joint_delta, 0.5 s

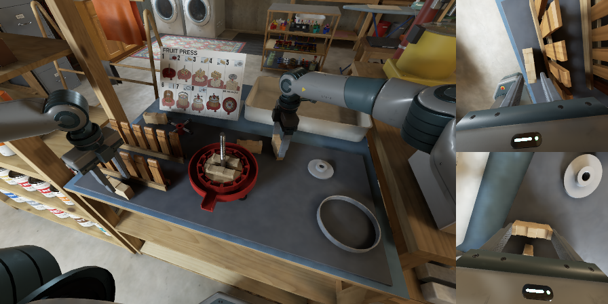R joints 92 7 -106 63 -81 77 -54, 719 -8 52, 0 0 -100, -94 -33 0, 99. L joints 118 89 -122 135 87 -86 -54, 369 451 89, 0 0 -100, 99 -17 0, 46. Torso joints 657. Base. Head 17 46. Camera 132 26 583, 66 20 -72, 29 -96 0

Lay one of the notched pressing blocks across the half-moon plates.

R541507514558518527566490 L500501500501500500500500 B500500500
